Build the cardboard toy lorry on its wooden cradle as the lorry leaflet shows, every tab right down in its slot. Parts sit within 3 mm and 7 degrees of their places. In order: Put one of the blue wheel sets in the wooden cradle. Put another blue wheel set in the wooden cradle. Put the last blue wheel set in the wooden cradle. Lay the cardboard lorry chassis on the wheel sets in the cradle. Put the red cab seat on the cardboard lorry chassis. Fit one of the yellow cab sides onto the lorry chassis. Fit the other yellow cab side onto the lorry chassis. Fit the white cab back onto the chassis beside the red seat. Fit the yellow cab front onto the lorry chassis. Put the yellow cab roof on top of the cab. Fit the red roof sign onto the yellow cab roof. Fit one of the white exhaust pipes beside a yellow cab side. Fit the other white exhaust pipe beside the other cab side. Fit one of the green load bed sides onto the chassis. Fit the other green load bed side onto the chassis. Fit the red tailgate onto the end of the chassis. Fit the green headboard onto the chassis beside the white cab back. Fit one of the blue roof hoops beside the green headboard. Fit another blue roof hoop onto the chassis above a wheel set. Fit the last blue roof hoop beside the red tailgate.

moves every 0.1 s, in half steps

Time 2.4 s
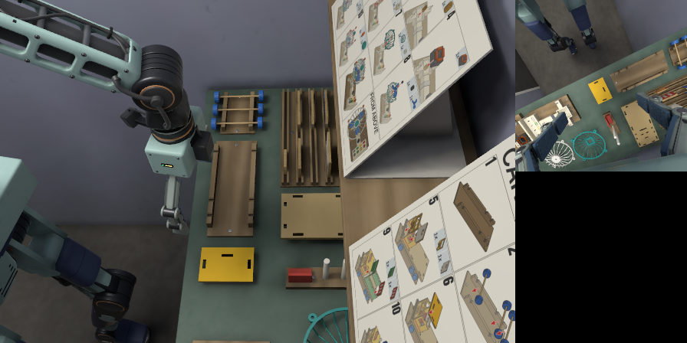C555 R464692370500600500522500598138e390575363

hold
B501502501
B505507505
B510513509
B515519513
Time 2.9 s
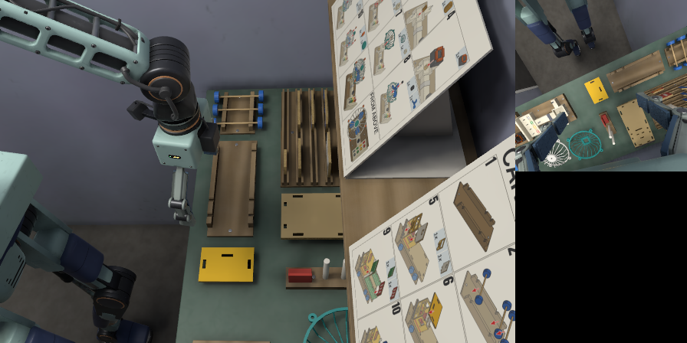C555 R467692375500600500520500598138e392575366

B520525517
B523530521
B524533523
B526535524
B527535524
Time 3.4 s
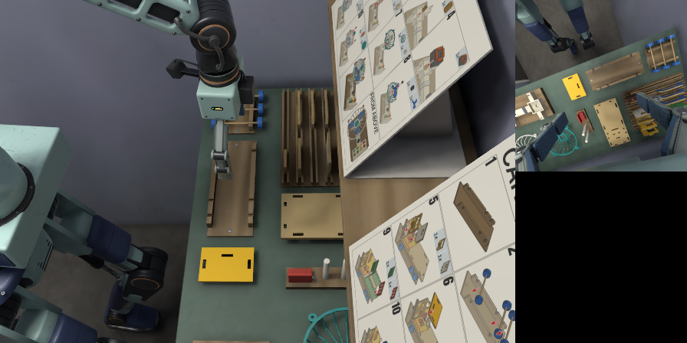C555 R481692399500600500512500599138e407575383

B526534524
B524532522
B522529520
B518524516
B514518513
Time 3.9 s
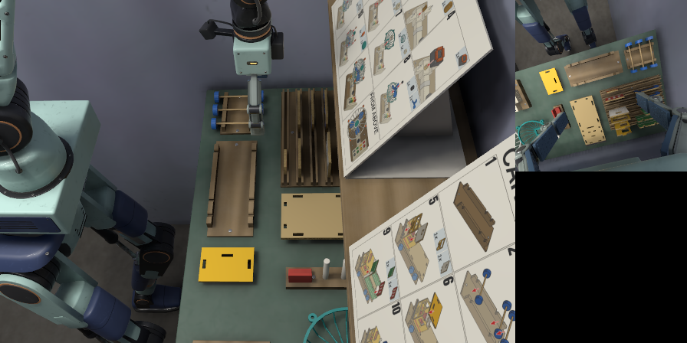C555 R493692423500600500505500600138e420575402

B509512508
B504505504
hold
hold
hold
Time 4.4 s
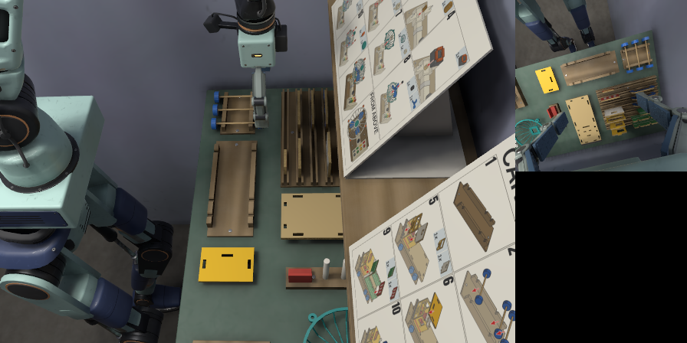C555 R494692425500600500504500600138e423575405

hold
hold
R500506500e500508500
R500522500e500522500
R500538500e502536500
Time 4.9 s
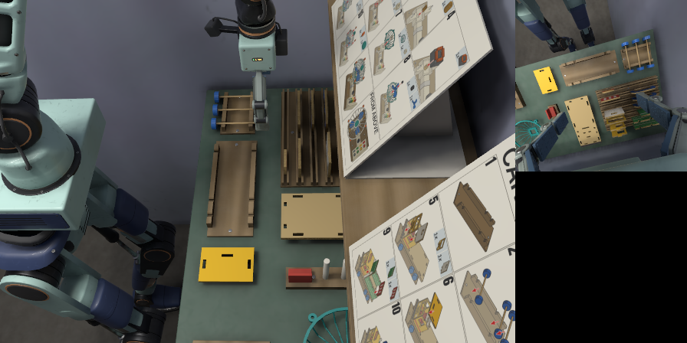C555 R494696426500600500504500600138e423577405

R500548500e504542501
R500550500e504542501
R500544500e502542500
R500542500e500542500
R500540500e498542500
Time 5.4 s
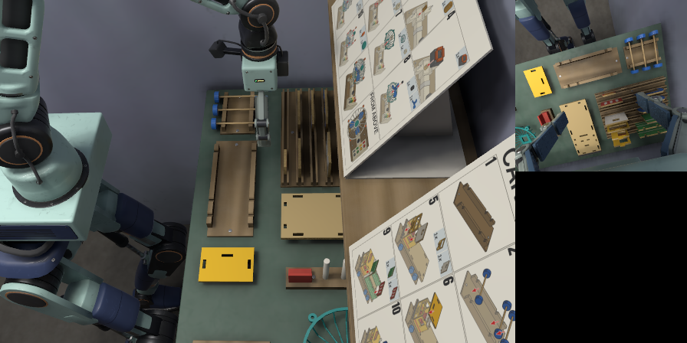C555 R494708426500600500504500600138e424588406

R500532500e494540499
R500516500e492526498
hold
hold
hold
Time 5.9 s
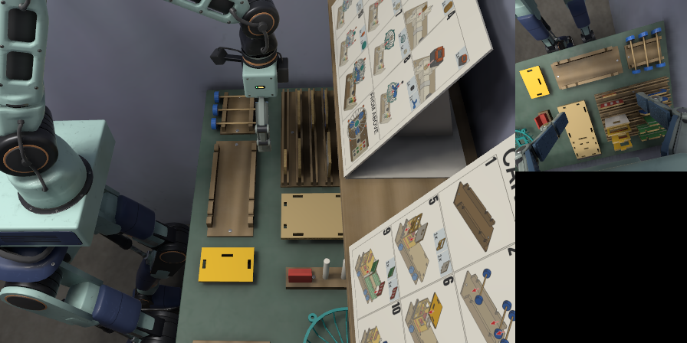C555 R494711426500600500504500600138e423594405

hold
R491512514
R483524531500500500478
R476534544
R475536547500500500460
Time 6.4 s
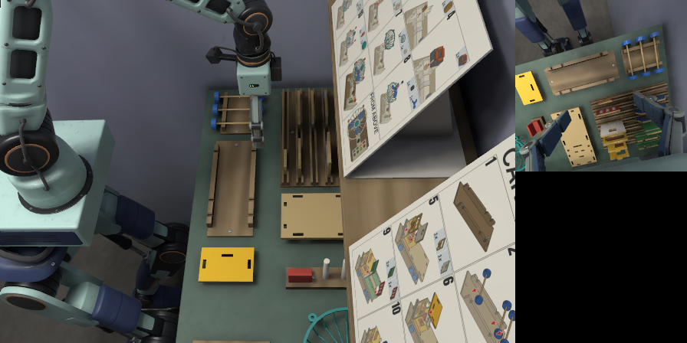C555 R490717433500600500504500600123e423595408

R472536549500500500460
R472538551500500500460
R472538551500500500460
R472536549500500500460
R472536549500500500460
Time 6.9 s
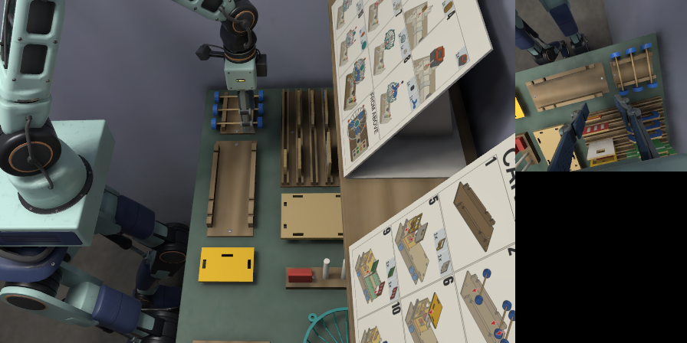C555 R483727446500600499504501600051e426597415

R474538549502500500461
R474540549
R472540549
R473540545500500498500
R476542544
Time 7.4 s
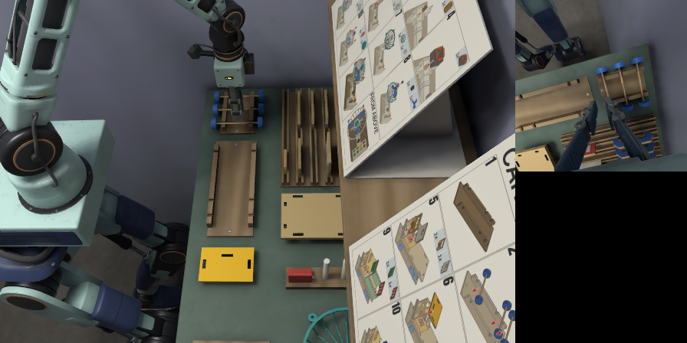C555 R475738459500600500504500600019e429602423

R485542529
R493536513
R497526503
R500514502
hold
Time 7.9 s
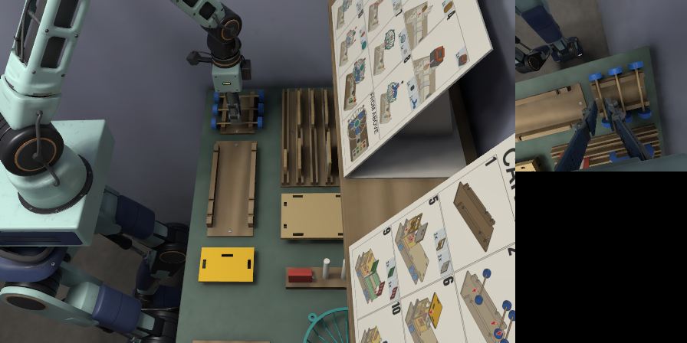C555 R474745462500600500504500600019e432606429

R500502500
hold
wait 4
R500512502
R499522504
R500528502
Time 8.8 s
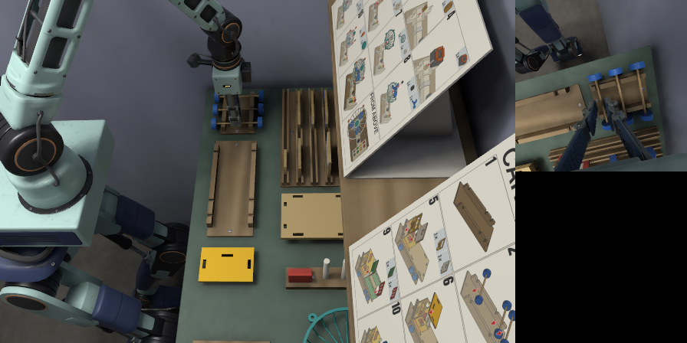C555 R474748463500600500504500600019e433607430

R500526500
R500524500
R502518500
R500510500
hold
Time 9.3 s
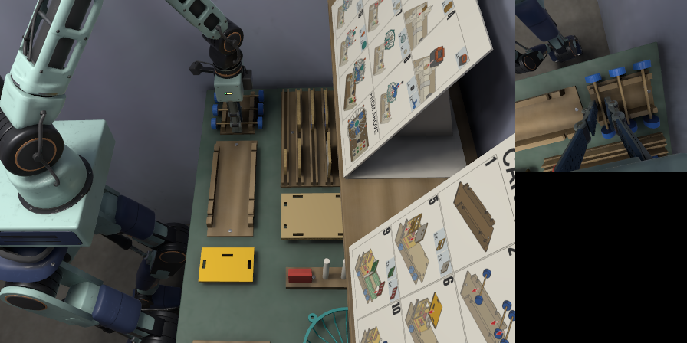C555 R474754463500600500504500600019e436610432

hold
R500500500500500500480
hold
hold
hold
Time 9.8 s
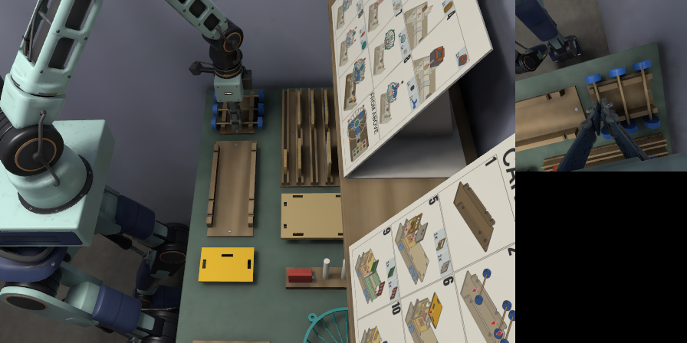C555 R474754463500600500504500600003e436610432

hold
hold
R500484500
R500468498
R498460481500500502500
R499460461
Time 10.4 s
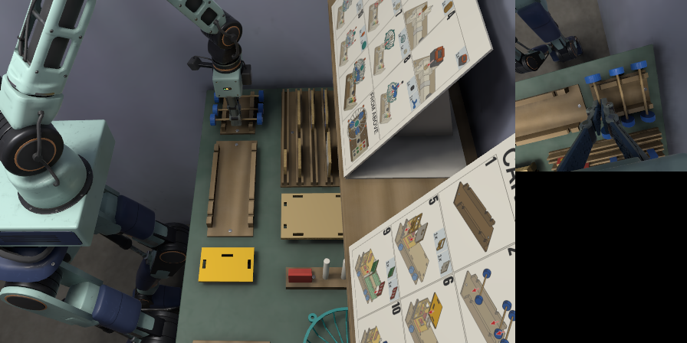C555 R474748461500600500504500600003e433607429

R498468428501500504500
R496478403
R496488386499500504500
R497490380499500506500
R497492378
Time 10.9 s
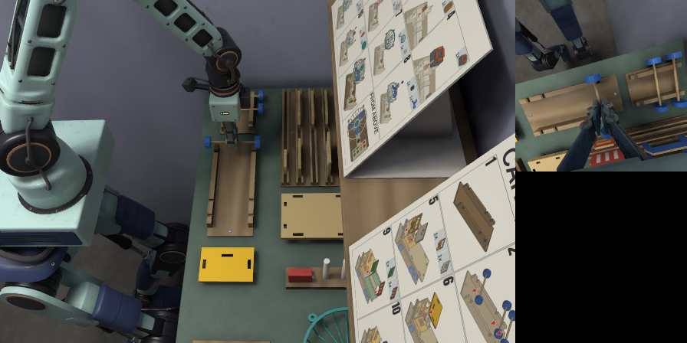C555 R473742436497600501504499600003e431599413

R496494374499500504500
R495496378499502504500
R497496382499502506500
R498498395
R498504413497500503500
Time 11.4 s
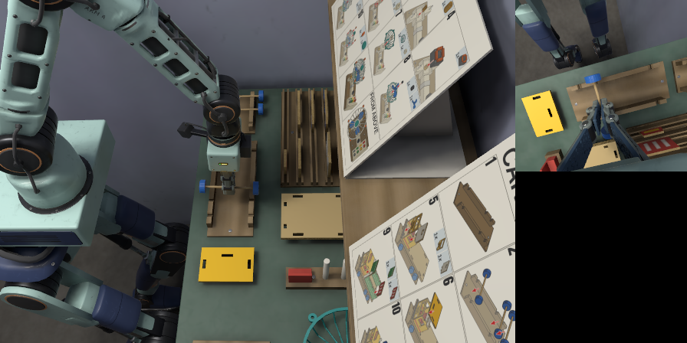C555 R472741403494600502504498600003e430597397

R498516446
R500526473
R502522490
R501512496
hold
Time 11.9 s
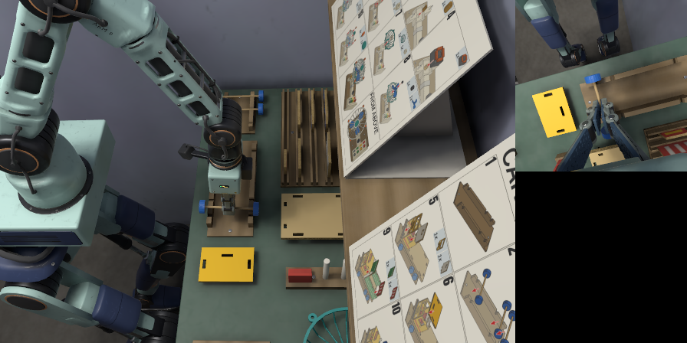C555 R472745395492600500504500600003e434599394

hold
hold
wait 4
R500504500
R500508500
R500510500
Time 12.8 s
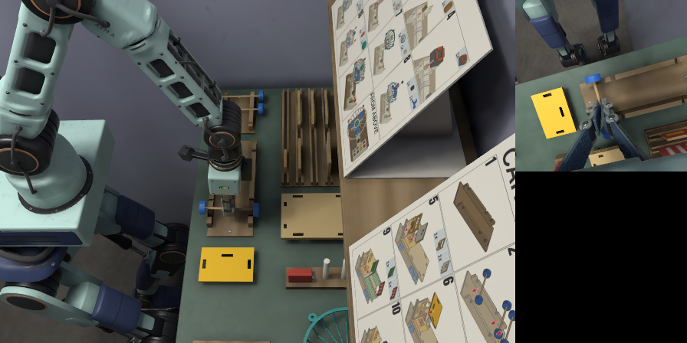C555 R472747395493600500504500600003e435599394

R500510500
R498510500
R498510501
R496510501
R496510501
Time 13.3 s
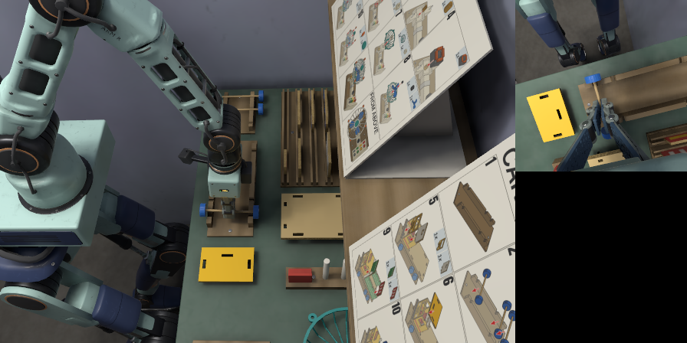C555 R472749395493600500504500600003e437601395

R496508499500498500500
R496508499500498500500
R496508499500500498500
R498506500
R498504500500500498500
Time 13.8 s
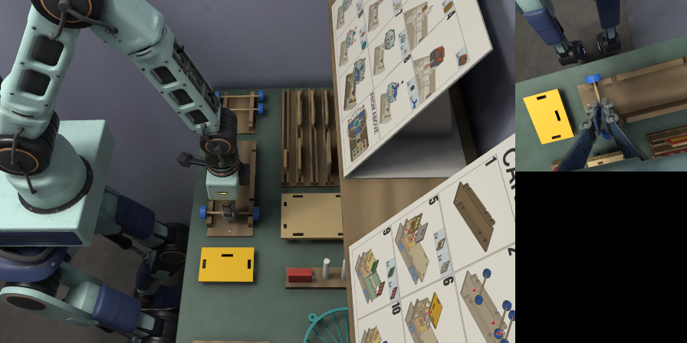C555 R471751395495600501504500600003e438601394

R498506500499500498500
R498506501499500496500
hold
R500504500500500498500
R500506500500500498500
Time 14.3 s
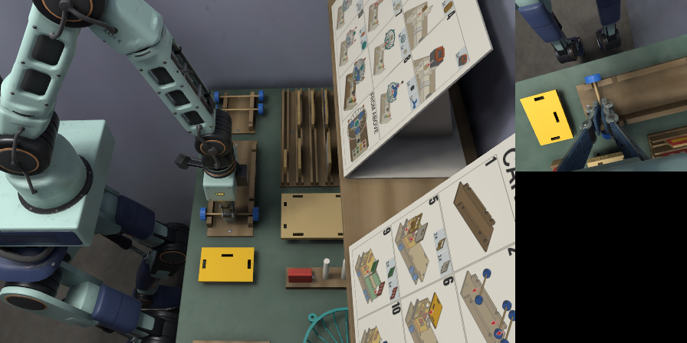C555 R471753395499600500504500600003e438601395

R500506500500500498500
R500504500500500498500
R500506500
R500506500
R500504500
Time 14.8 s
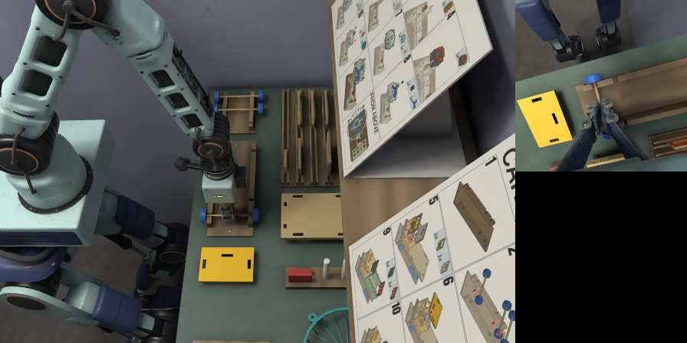C555 R471754395500600500504500600003e439602395

hold
hold
R500500500
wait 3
R500500500500500500510
R500500500500500500507
hold
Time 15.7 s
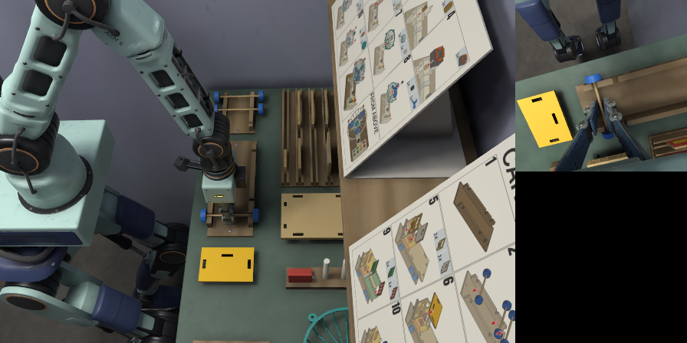C555 R471754395500600500504500600013e439602395

hold
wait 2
R500488500
R500474500
R500460502
R500456508
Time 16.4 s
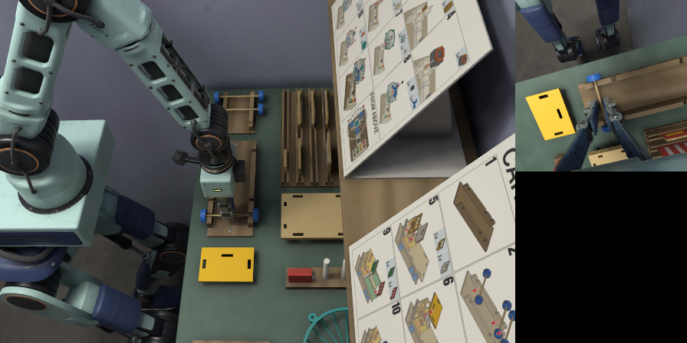C555 R471747395500600500504500600013e434599395

R501464531
R503476558
R503488583
R503492601500500500504
R505492612
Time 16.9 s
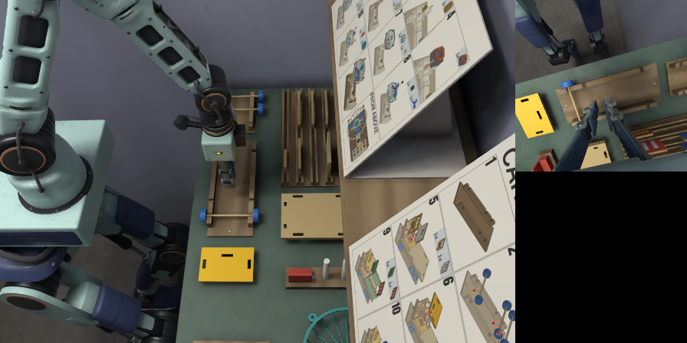C555 R472742416500600500504500600017e428596403

R505494612
R505496612
R504496614
R504496614
R504498614
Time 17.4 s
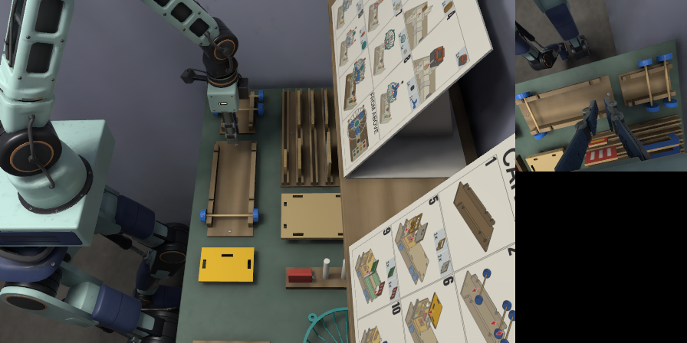C555 R473741447500600500504500600017e428599418

R504500614502500500503
R505500610
R505502595
R502506579
R501516549
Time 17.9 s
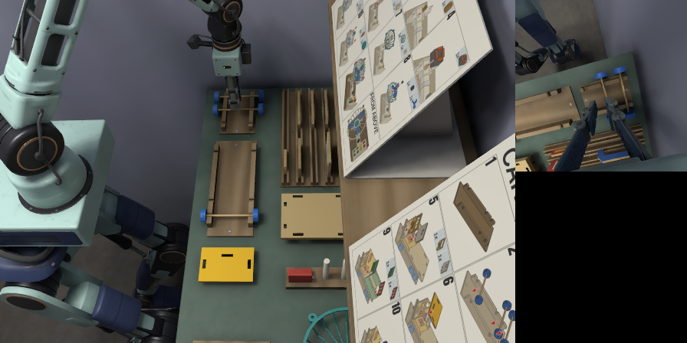C555 R474742472500600500504500600020e430606431

R501524523
R502520509
R501512504
hold
hold
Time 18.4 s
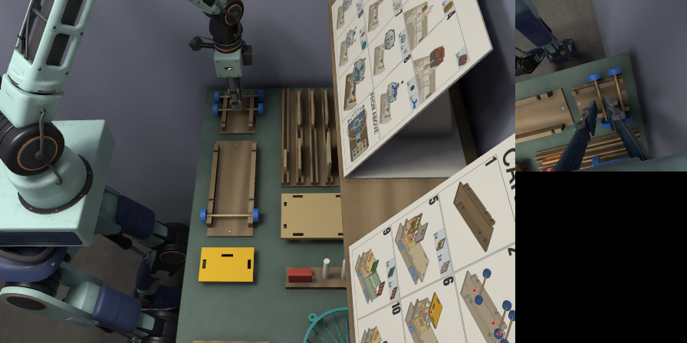C555 R474745474500600500504500600020e432609435

hold
hold
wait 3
R500512500
R500524500
R500530500
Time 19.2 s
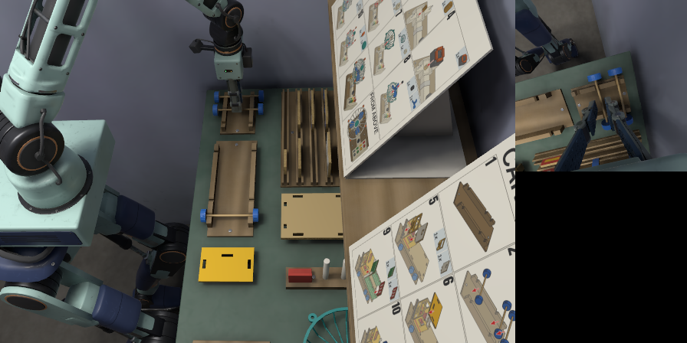C555 R474748474500600500504500600020e433610435

R500528500
R500524500
R500518500
R500508500
hold
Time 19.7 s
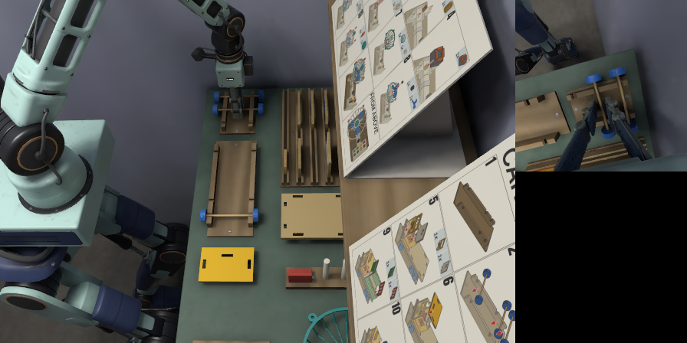C555 R474753474500600501504499600020e435614438

R500500500500500500480
hold
hold
hold
hold
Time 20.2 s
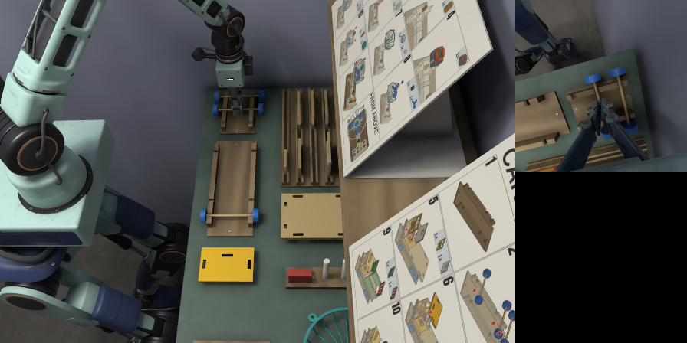C555 R474753474500600500504500600003e435614438

hold
R500486500
R500472498
R499462487
R498462473
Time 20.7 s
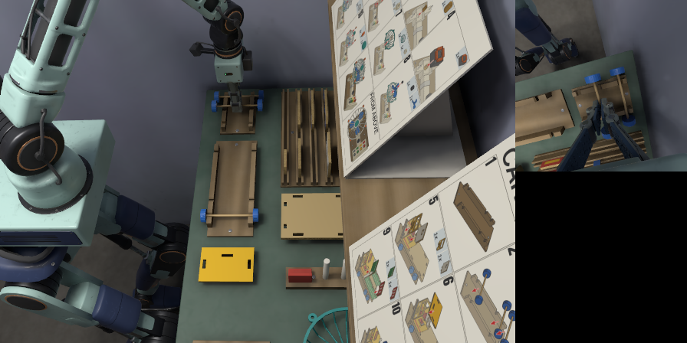C555 R474747472500600501504499600003e433610435

R498470446500500502500
R498480421499500504500
R498486403499500504500
R498490395499500504500
R496492392499500504500
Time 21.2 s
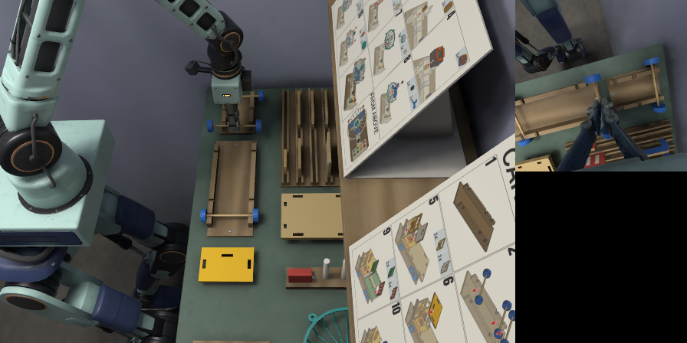C555 R473743449498600501504499600003e431602422

R497492388499500504500
R497494390499500504500
R496496392497500503500
R497496390497500503500
R497496397499500504500
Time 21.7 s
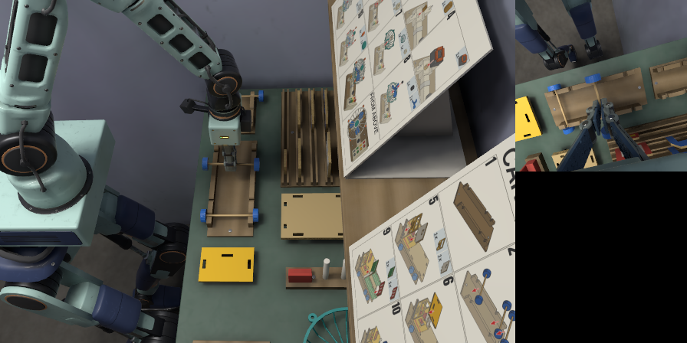C555 R472741419495600501504499600003e430598406

R498502409499500504500
R500506430
R499516459498500501500
R498524481
R502520492
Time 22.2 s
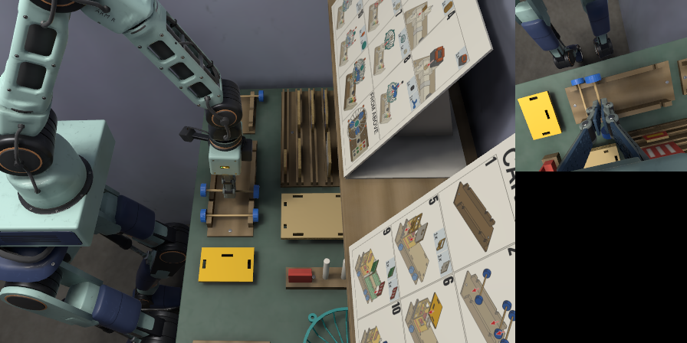C555 R472745405493600500504500600003e433598399

R501512496
R500504498
hold
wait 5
R500502500
R500506500
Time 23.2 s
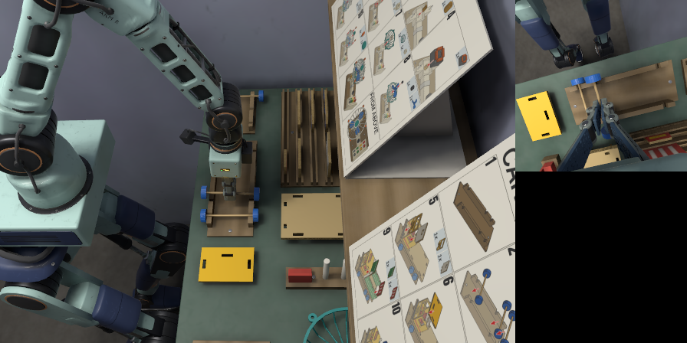C555 R472746405493600500504500600003e434599400

R500510500
R500512500
R500510500
R498508500
R496508501
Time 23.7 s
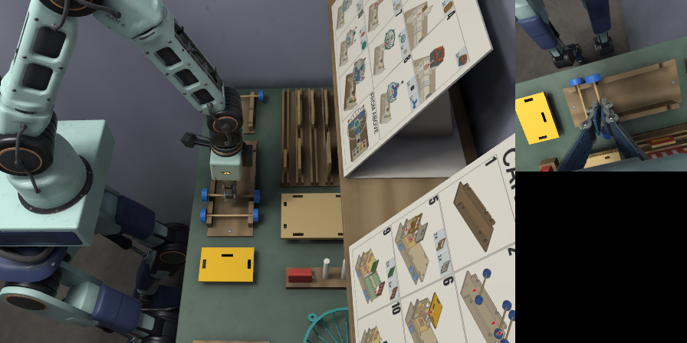C555 R472749405493600500504500600003e437601400

R496510501
R498510500
R496508499500500500500
R498506500500500498500
R498504500499500496500
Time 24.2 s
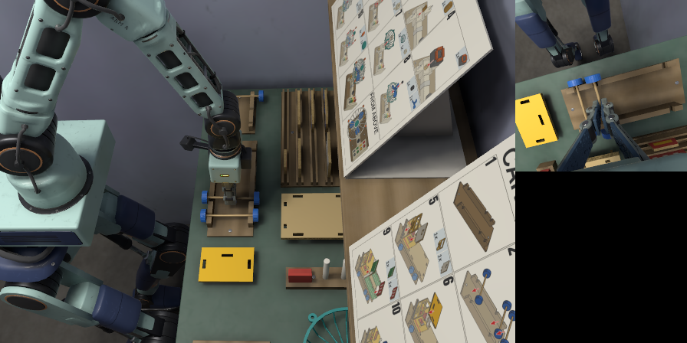C555 R472751405495600500504500600003e438601400

R498506500
R498506500500500498500
R500504500500500498500
R500504502500500498500
R500504502499500496500
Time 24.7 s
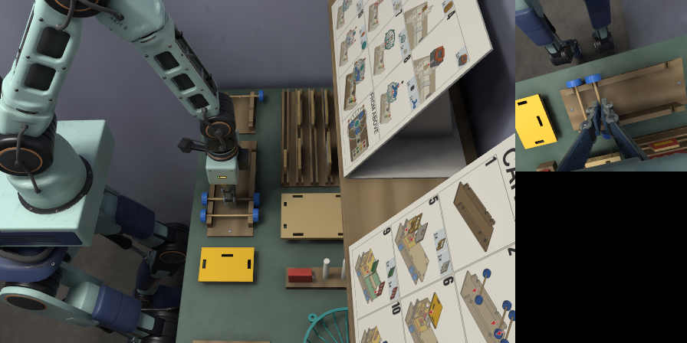C555 R472752405498600500504500600003e438602400

R500506500
R500504500501500496500
R500506500500500498500
R500506500
R500506500
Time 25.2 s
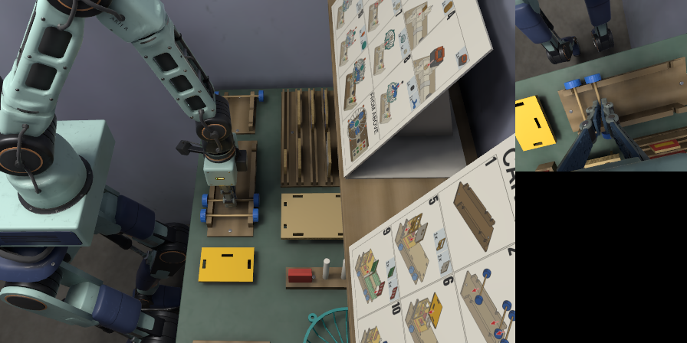C555 R472754405500600500504500600003e438602401

hold
hold
R500500500
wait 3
R500500500500500500510
R500500500500500500507
hold
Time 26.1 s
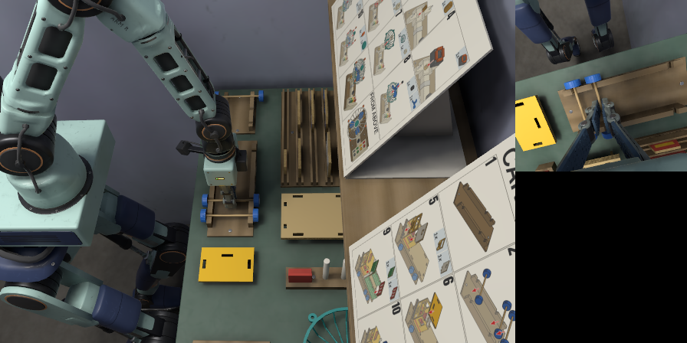C555 R472754405500600500504500600012e438602401

hold
hold
hold
R500488500
R500476500
R500462502
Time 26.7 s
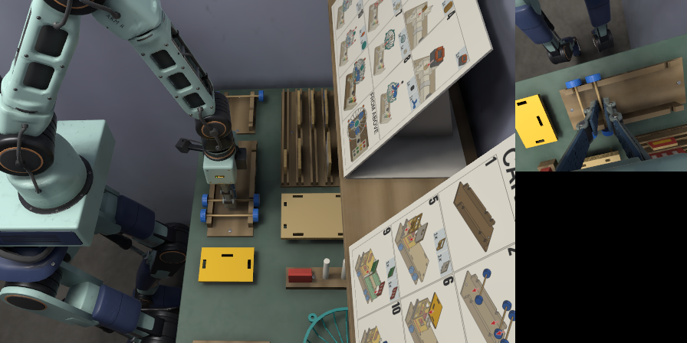C555 R472751405501600500504500600013e436600401

R500458508
R501464531
R503476556502500500500
R505486583504500499500
R504492599504500499504
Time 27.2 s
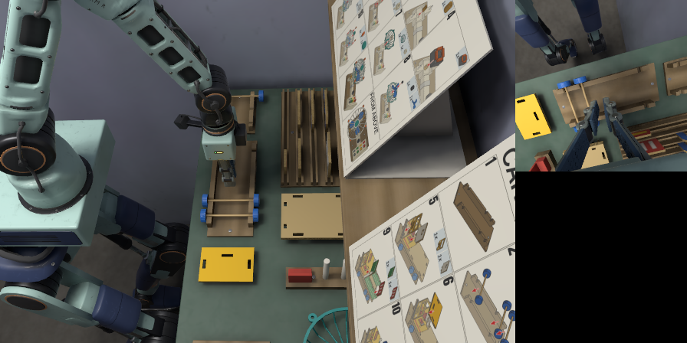C555 R472743417501600501504499600013e429597405

R503494610504500501500
R505494612506500501505
R505494612506500499500
R502496613506500499500
R503498612
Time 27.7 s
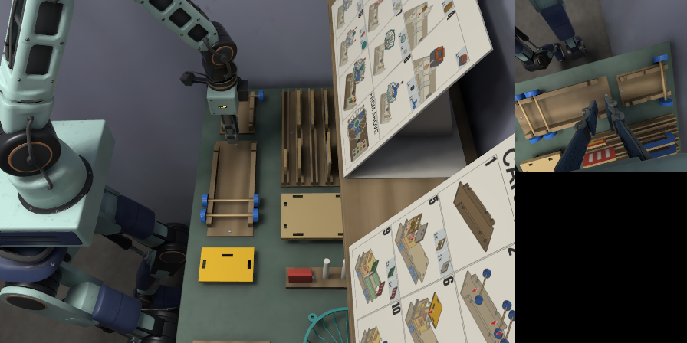C555 R473741447501600505504495600018e429600417

R505498612506500499500
R506498614506500499500
R506500608506500499500
R505504595
R501508582504500499500
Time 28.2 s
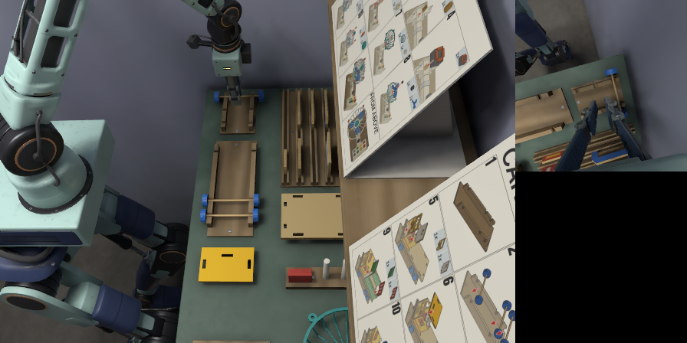C555 R474741477501600509504491600018e431606430

R502516554
R502522527
R502520511
R499512506
R500504502502498500500
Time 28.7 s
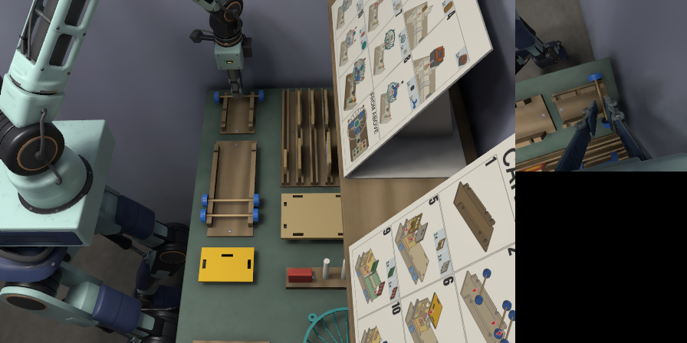C555 R475745485501600510504490599018e433610436

hold
hold
R500500500
hold
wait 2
R500512502
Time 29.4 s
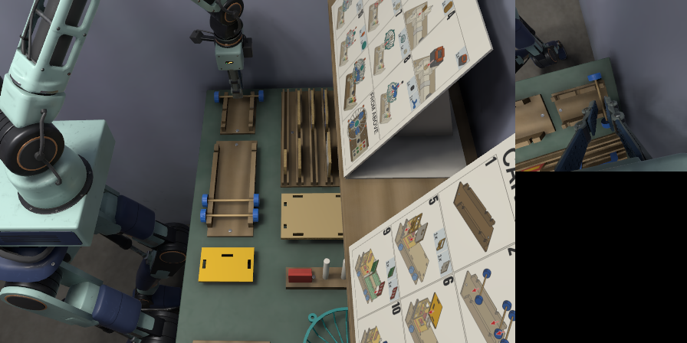C555 R475746485501599511503489599018e433611435

R500524502500502500500
R501528504
R501526504
R501522502
R500520502
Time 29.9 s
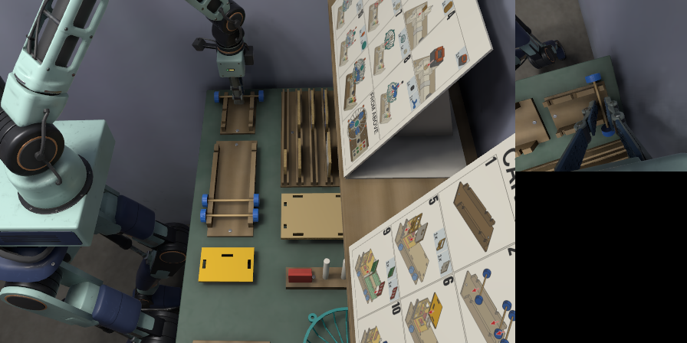C555 R475753486501599510504490599018e436614438

hold
hold
R500500500500500500481
hold
hold
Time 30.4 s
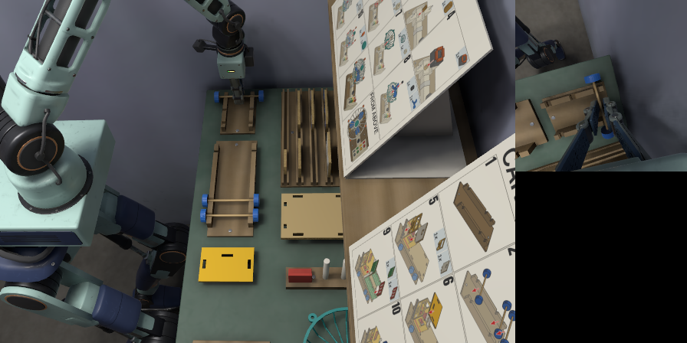C555 R475754486501599510504489599007e436615439

hold
hold
hold
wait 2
R500486500
R499470496
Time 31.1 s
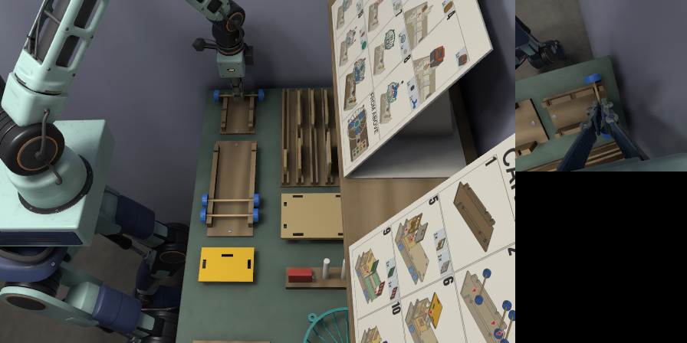C555 R475752486501599511504489599003e436615438

R499460485
R500460471500500502500
R499468444497500503500
R498478419495500505500
R499484399492500506500
